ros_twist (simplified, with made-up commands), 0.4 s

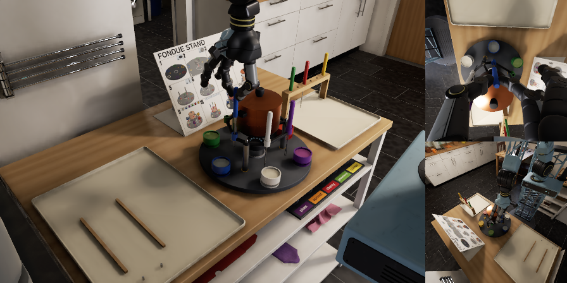R 619 -68 270, 6 -1 -100, 99 -12 6, 7, tips 0 -16 175, 30 95 176, 0 14 177, -30 103 174. Camera 71 637 727, 55 -61 -57, -74 -67 0

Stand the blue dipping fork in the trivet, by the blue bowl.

twist: {linear: {x: -0.003, y: 0.001, z: -0.113}, angular: {x: 0.00, y: 0.00, z: 0.00}}
gripper: {position: 0.000}
thumb: {thumb_x: 0.000, thumb_y: 0.000, thumb_z: 0.000}
index: {index_x: 0.000, index_y: 0.000, index_z: 0.000}
middle: {middle_x: 0.000, middle_y: 0.000, middle_z: 0.000}
ring: {ring_x: 0.000, ring_y: 0.000, ring_z: 0.000}
